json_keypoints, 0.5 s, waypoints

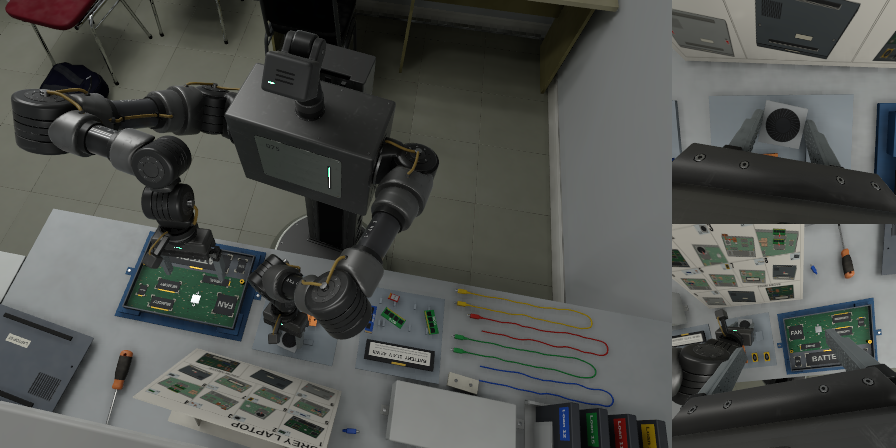R 455 -118 342, 30 11 -95, 22 -97 -4, 110. L 474 82 35, 33 14 -93, -7 -98 -17, 57. Base. Camera 647 280 1239, -41 -15 -90, -35 94 0
{"right": {"points": [419.5, -130.8, 455.7, 440.7, -54.3, 344.6, 469.3, -181.0, 339.0]}, "left": {"points": [433.6, 65.9, 147.3, 471.0, 44.5, 28.9, 476.2, 120.0, 41.8]}, "base": [0.0, 0.0, 0.000]}

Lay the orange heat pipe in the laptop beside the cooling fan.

{"right": {"points": [394.9, -70.0, 389.6, 424.0, -27.9, 277.0, 437.2, -86.2, 274.5]}, "left": {"points": [441.3, 108.8, 210.9, 468.1, 86.0, 90.7, 495.5, 150.8, 106.0]}}
